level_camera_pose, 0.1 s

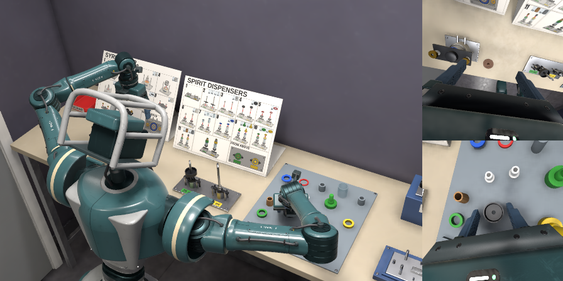R 176 1263 1183, 4 87 49, 100 0 -8, 59. L -361 1054 1522, 0 100 0, 85 0 -53, 110. Base. Camera 2175, -5 62 78, 100 7 0
R544816546504587549600500492059 L410763631500600500585500447110 B500500500

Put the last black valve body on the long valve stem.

R544817546
